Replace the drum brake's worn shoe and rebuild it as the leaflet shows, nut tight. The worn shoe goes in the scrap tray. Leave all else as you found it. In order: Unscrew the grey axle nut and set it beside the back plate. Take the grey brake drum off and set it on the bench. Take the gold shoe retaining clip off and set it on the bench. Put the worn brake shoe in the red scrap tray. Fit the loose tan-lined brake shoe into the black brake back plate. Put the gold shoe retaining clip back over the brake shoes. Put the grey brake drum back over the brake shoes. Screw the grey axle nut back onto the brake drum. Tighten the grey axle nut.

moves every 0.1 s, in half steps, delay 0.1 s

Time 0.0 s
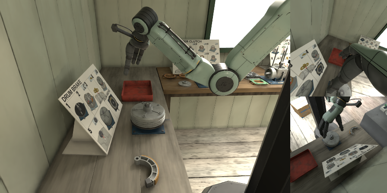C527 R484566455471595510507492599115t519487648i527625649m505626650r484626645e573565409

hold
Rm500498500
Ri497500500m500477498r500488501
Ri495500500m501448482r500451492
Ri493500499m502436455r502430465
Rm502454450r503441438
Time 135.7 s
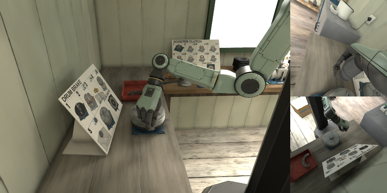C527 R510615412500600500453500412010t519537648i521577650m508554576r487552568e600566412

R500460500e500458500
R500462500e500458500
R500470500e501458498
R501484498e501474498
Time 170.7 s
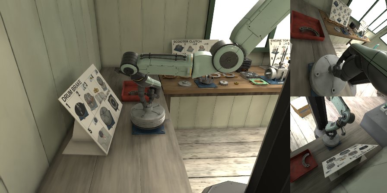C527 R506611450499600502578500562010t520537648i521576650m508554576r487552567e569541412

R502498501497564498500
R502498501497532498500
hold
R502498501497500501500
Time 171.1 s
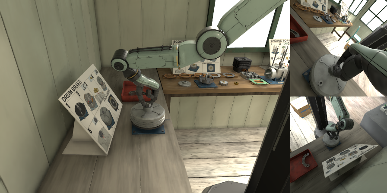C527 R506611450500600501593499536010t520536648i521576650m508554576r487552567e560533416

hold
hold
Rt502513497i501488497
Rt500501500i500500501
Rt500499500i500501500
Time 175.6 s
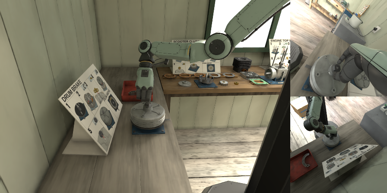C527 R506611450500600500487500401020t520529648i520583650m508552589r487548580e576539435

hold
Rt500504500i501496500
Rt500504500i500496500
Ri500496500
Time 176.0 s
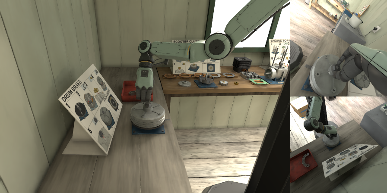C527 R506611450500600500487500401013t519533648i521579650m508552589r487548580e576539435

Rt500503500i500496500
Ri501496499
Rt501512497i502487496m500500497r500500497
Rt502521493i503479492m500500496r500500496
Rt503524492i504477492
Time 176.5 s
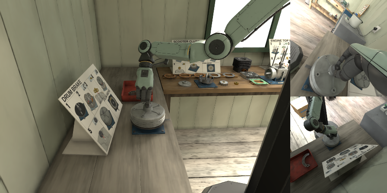C527 R506611450500600500487500401010t520536648i521576650m508552587r487548577e576539435

Rt502524492i504476492m500500496r500500496
R500500500500502500500m500500496
Rm500500496r500500497
R500500500500506500500m500500496r500501497
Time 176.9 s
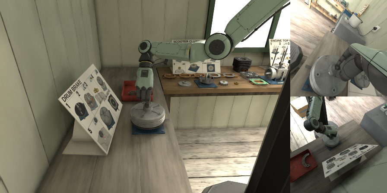C527 R506611450500600500486500401009t519536648i521576650m508553582r487549574e576539435

R500500500500536500500
R500500500502568501500t503524492m500500496r500501497
R500500500502584501500
R500500500502588501500m500501497r500501497
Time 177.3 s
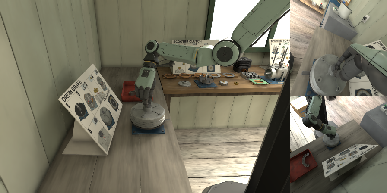C527 R506611450501600500446500416009t519536648i521576650m508553577r487550570e588548430

R500500500499586502500
R500500500501580503500
R502500501502576501500t504524492i504477492r500501499
R500500500502570501500
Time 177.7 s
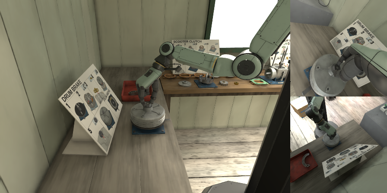C527 R506611450501600499407500463010t519536648i521576650m508554576r487551568e604556418

R500500500502564501500
R500500500502560501500
R500500500502558501500
R500500500502556501500
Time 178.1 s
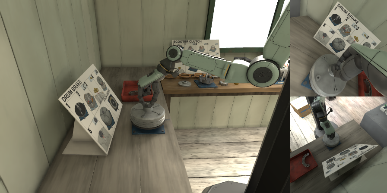C527 R506611450500600499400500509010t519536648i521576650m508554576r487551567e612558411

R500500500500556500500
R500500500500554500500
R500500500501554498500
R500500500501554498500
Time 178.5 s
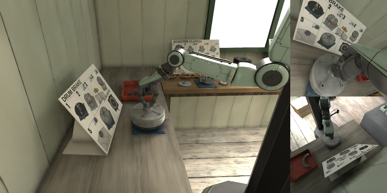C527 R506611450500600499413500549010t519536648i521576650m508554576r487551567e614559407

R500500500502554501500
R500500500500554500500
R500500500500556500500
R500500500501560498500
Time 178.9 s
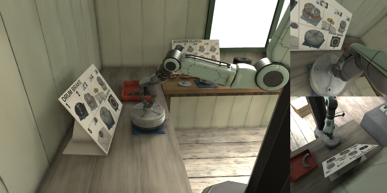C527 R506611450499600500436500577010t519536648i521576650m508554576r487551567e613559407

R500500500501562498500
R500500500498568499500
R500500500498574499500
R500500500499578497500
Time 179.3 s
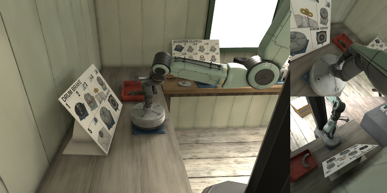C527 R506611450499600500488500599010t519536648i521576650m508554576r487551567e600556407

R500500500499582497500
R500500500499584497500
R500500500499584497500
R500500500498584499500
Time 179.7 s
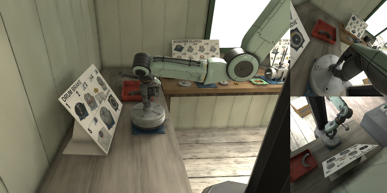C527 R506611450499600501542500591010t519536648i521576650m508554576r487551567e585551408

R500500500498584499500
R500500500498582499500
R500500500497574498500
R500500500497546498500
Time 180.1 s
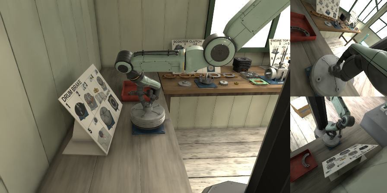C527 R506611450500600502590499544010t519536648i521576650m508554576r487551567e563535415

hold
R502500501497504501500t506524492
hold
hold
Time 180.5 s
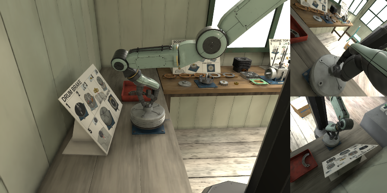C527 R506611450500600501593500536010t520536648i521576650m508554576r487551567e560533416

Rt503518494i502483494
Rt501506499i501494499
R500500500t499500500i501500500
Rt500499500i500501500
hold
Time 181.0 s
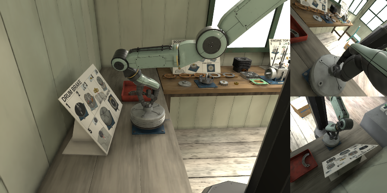C527 R506611450500600500593500536013t519534649i521577650m508554576r487551567e560533417

R500500500500494500500i500501500
R500500500500464500500t500498500i500503500
R500500500500434500500t500494500i499506500m500499504r500499504
R501500498500422500500i499506500m500498508r500499506
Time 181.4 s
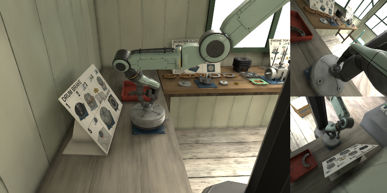C527 R506611450500600500581500559017t519531648i521581650m508553577r487551568e567539413

R501500498500418500500t500497500i499503500m500498509r500499506
R501502498502416501500m499500508r500499507
R502502501501414503500m500500503r500499506
R502502501501412503500m500500503r500499505
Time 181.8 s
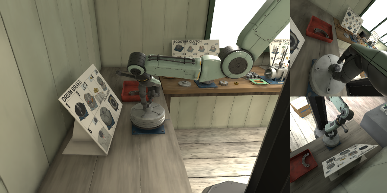C527 R506611450500600499530501595021t519528648i520584650m508552587r487549577e586551408

R503500499502416501500m500501502
R501500498502420501500
R500500500501422503500m500501502
R500500500501430503500
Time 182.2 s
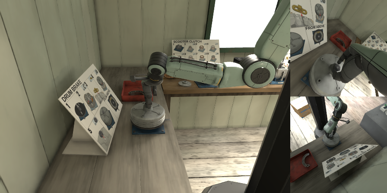C527 R506611450501600500469501595021t519528648i520584650m508552589r487549579e604557407

R500500500501434503500
R500500500499436502500
R502500501499440502500
R500500500501444503500
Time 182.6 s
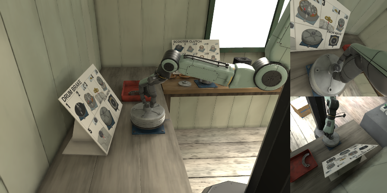C527 R506611450501600500429501570021t519528648i520584650m508552590r487549579e613559407

R500500500499446502500
R500500500499446502500
R499500502499446502500
R499500502499446502500
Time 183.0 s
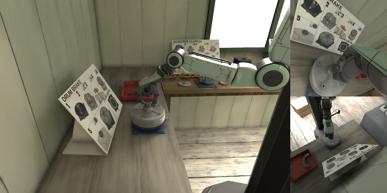C527 R506611450500600500406500535021t519528648i520584650m508552590r487549579e614559408

R500500500499446502500
R502500501498446499500
R502500501498442499500
R499500502500440500500
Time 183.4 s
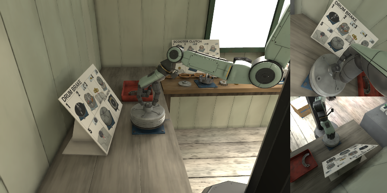C527 R506611450500600500400500493021t519528648i520584650m508552590r487549579e610558413

R499500502500438500500
R500500500498432499500
R500500500498428499500
R500500500498422499500
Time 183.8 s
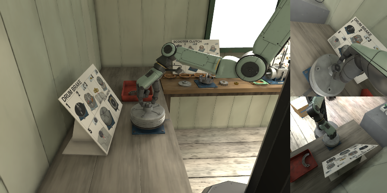C527 R506611450499600501416500445021t519528648i520584650m508552590r487549579e600554422

R500500500499416497500
R500498500499414497500
R500498500499412497500
R500498500499418497500
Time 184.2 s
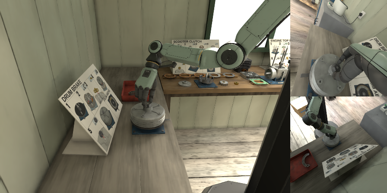C527 R506611450499600500467500406021t519528648i520584650m508552590r487549579e583544433

R500498500499450497500
R501498498499482497500
hold
hold
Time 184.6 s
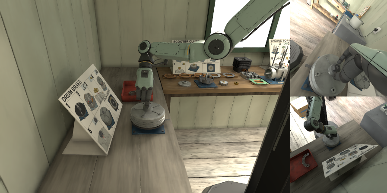C527 R506611450500600500489500401021t519528648i520584650m508552590r487549579e576539436

R500500500501502498500t500501500i500498500
R499502502t500505500i500495500
R499502502500504500500i500495500
R500500500500506500500t500504500i501494500
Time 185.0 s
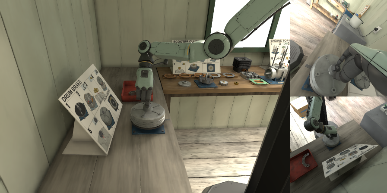C527 R506611450500600500487500401015t519532648i520580650m508552590r487549579e576539436

Rt500504500i501494500
R501498498500506500500i501494500
R500500500500536500500t500504500i500500499
R502500501500570500500t501508498i501490497m500500499r500500499
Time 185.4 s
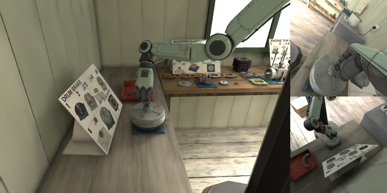C527 R506611450501600500474500403012t519534649i521577651m508552590r487549579e579542434

R503500499502584501500t502517495i503481494m500499496r500500496
R503500499501586503500t503524492i504473491
R503500499499584502500m500500496r500500496
R500500500500580500500t504524492m500500496r500500497
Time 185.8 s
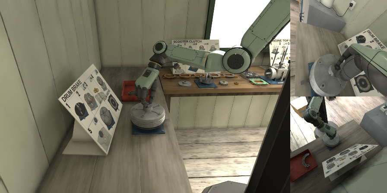C527 R506611450501600499422500438009t518536648i521576650m508552586r487549575e597553424

R500500500502576501500m500500496r500500497
R503498499502572501500m500500496r500501497
R503498499502564501500
R501500498502560501500m500500496r500501497
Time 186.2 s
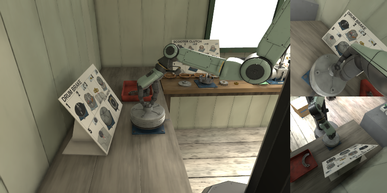C527 R506611450501600499401500486009t519536648i521576650m509552581r487550572e608557414

R501498498502560501500
R500498500502558501500m500500497r500501497
R500500500502554501500m500501498
R501498498502554501500
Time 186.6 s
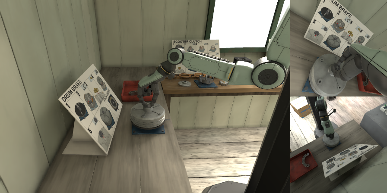C527 R506611450500600499405500530009t519536648i521576650m509553577r487551568e614559409

R501498498500554500500
R500498500501554498500
R500498500501554498500
R501498498503554499500
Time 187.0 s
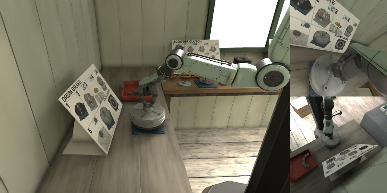C527 R506611450500600499421500562010t519536648i521576650m509553577r487551568e614559407

R500498500502552501500
R500498500500534500500
hold
R500498500501502498500
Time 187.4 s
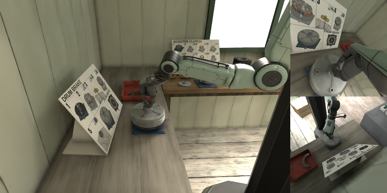C527 R506611450499600500444500583010t519536648i521576650m509553576r487551568e611558406

hold
hold
R500498500498492499500t503520494i503480493m500501499r500501499
R500498500498484499500t501508498i501492498r500501500
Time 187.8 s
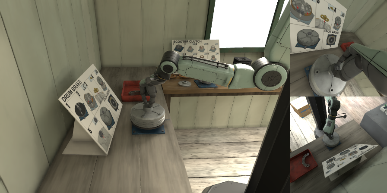C527 R506611450500600500442500581010t519536648i521576650m509553576r487551568e611558406

R500498500500482500500t500499500i500501500m500499500r500499500
R498498499502484501500m500499501r500499501
R501498498499490502500t499500500
R501500498t499500500i500501500
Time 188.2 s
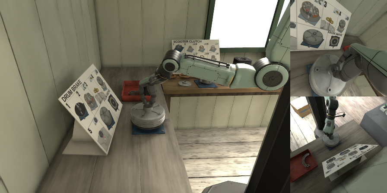C527 R506611450500600500433500574013t519534649i521578650m509553577r487551568e612559407

Rt500498500i500502500
Rt500494499i499506499m500500502r500499503
Rt500494500m500500505r500499506
Rt500497500i499504500m499500507r500499507
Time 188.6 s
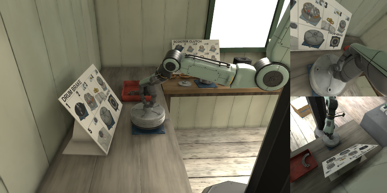C527 R506611450500600500433500574020t519529648i520583650m509553579r487550571e612559407

Rt500502500i500499500m499500511r500499508
R502500501501498498500t501506500i501496500r500499506
R502500501500496500500m500500505
Rt500504500i500496500
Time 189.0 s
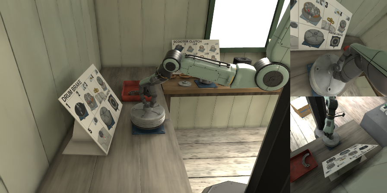C527 R506611450500600500432500573015t520533648i521581650m508552589r487549580e613559407

R500500500500498500500t500503500i500497500
Rt500503500i500496500
R500500500500502500500t500500501i500496500
R500500500500520500500t500499500i499500500
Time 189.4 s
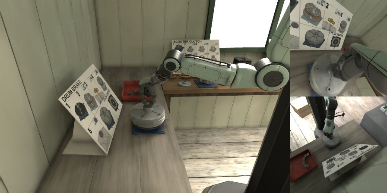C527 R506611450500600500432500573012t520534649i521578650m508552589r487549580e613559407

R500500500500538500500t501516495i502485495m500500498r500500498
R498500499500546500500t504533487i506469487m500500496r500500496
R498498499501546498500t506543480i508459480
R498496499501546498500m500500496r500500496
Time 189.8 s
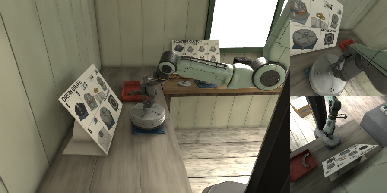C527 R507612450500600500458500591008t518537648i525576649m508552586r487549576e608558406

R496498500500546500500i504459480m500500496r500500497
R499498502500546500500t509541481m500500496r500500497
R501496503501546498500i507460480m500500496r500501497
R502498501501548498500
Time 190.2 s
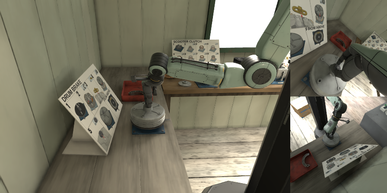C527 R506612450499600500492500600008t515537648i522576649m508553581r487549572e598555407

R500498500500548500500t512542480m500500496r500501497
R500498500498546499500
R502496501499542497500m500501497r500501497
R502496501501528498500
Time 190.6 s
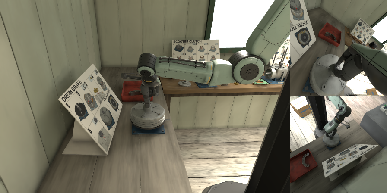C527 R506612450500600500526500596008t515537648i521576649m508553577r487550569e588552407

hold
Rt514543480i507461481m500501499r499501499
hold
R502496501498498499500t512533487i505469487r500501500
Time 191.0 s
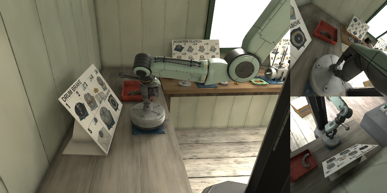C527 R506612450500600501531500595009t515537648i522576649m508554576r486551567e586551408

R502498501498486499500t503512497i500489497m500499500r501500500
R502498501500472500500t499500500i499500500m500499501r501499501
R503498499500468500500t499500500i501501500
R503498499500470500500t499500500
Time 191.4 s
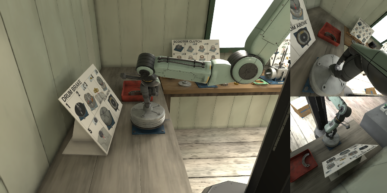C527 R506611450500600500514500599012t515535648i521578650m508553576r487551568e591553407

R500500500500480500500t500500499i501500499
R500500500501490503500t500498499i500502500
R500502500500488500500t502493499i499507500m500499504r500499503
R500500500500484500500t504492500i498508500m500500507r500499506
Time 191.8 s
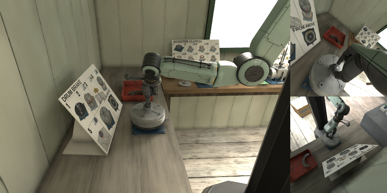C527 R506611450500600500502500600016t515532647i521581649m508553577r487550569e595554407

R500498500500488500500t504495501i499505500m500499509r500499507
Rt503499501i499501500m500500507r500499507
Ri500498501m500500503r500499505
Rt501501500m500500503
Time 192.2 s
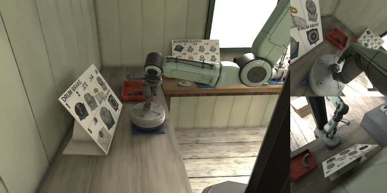C527 R506611450500600500496500600023t519527648i520585650m508552587r487549578e597555407

Rt501502500i500501500m500500503r500500502
Rt501504500i500498500
R500498500t500504500i500494500
Rt500503500i500495500
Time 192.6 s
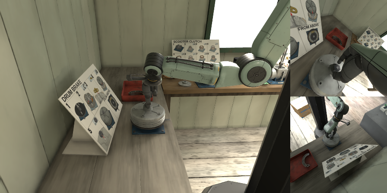C527 R506611450500600500497500600018t520531648i520583650m508552589r487548580e596555407

R500498500t500503500i501494500
Rt500503500i501494500
Rt500503500
Rt500503501i500499500
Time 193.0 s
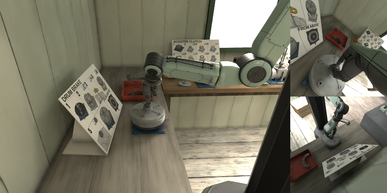C527 R506611450500600500497500600012t520534649i521577651m508552589r487549580e597555407

Rt500507498i501491497r500500499
Rt502524492i504474490m500500497r500500497
R500500500500502500500t504538483i507460481m500499496r500500496
R500498500500520500500t505542481i509457478
R500498500500540500500t505542481m500500496r500500497
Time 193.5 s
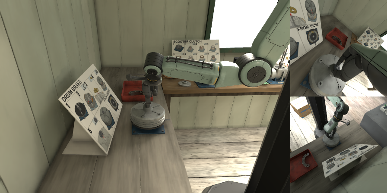C527 R506611450500600500503500600008t519536648i522575650m508552586r487549576e595554407

R500498500500548500500m500500496r500500497
R501498498500548500500t509541481m500500496r500500497
R503498499501548498500t512541481m500500496r500500497
R505498499501546498500m500500496r500501497
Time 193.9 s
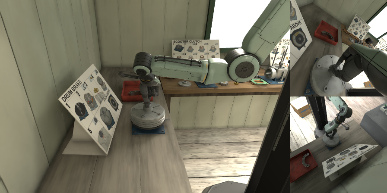C527 R506611450499600500534500594007t512537647i522574650m508552582r487549573e587551408

R506498497501530498500
Rt518541481m500501497r499501497
Rt520541482
R506508494t512532486i506465481r500501498
